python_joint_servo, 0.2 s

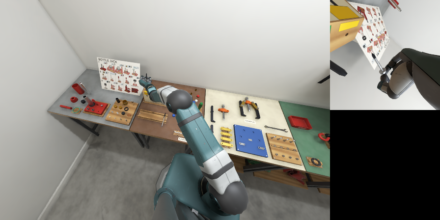R joints -53 64 75 -49 -87, 581 629 257, 96 27 -3, -27 96 4, 0, tips 17 35 106, 19 54 108, 7 44 67. Torso joints 721. Base. Head 25 58. Camera 3 202 859, 49 22 -84, 42 -91 0
arm.servo_j([-0.919, 1.120, 1.304, -0.849, -1.521])
arm.gripper.move(0.000)
arm.move_thumb(0.017, 0.035, 0.106)
arm.move_index(0.019, 0.054, 0.108)
arm.move_middle(0.007, 0.044, 0.067)
torso.move(0.721)
base.move(0.000, 0.000, 0.000)
head.move(0.428, 1.005)

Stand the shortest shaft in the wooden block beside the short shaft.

arm.servo_j([-0.919, 1.189, 1.266, -0.882, -1.534])
arm.move_thumb(0.018, 0.037, 0.105)
arm.move_index(0.019, 0.052, 0.107)
head.move(0.425, 1.003)
